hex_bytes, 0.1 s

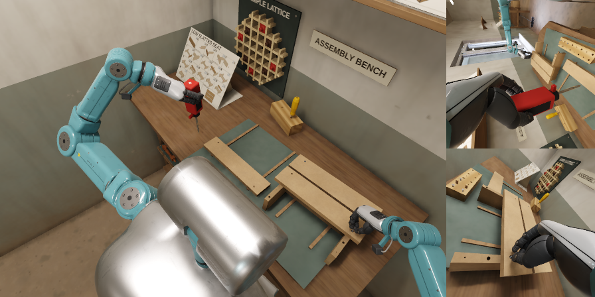R 434 819 347, -4 100 2, -20 -2 98, 0, tips 15 39 124, 24 54 125, 6 54 125. L -99 508 648, 50 62 61, -77 0 64, 36, tips 16 -21 124, 24 -72 126, 6 -71 125. Base. Camera 959, 0 77 64, 100 0 0

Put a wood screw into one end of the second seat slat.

800800800800800800D568047EB7FF7FE8197FF80080E7FD800800800800800800C9B800800800800800800800800800800800800
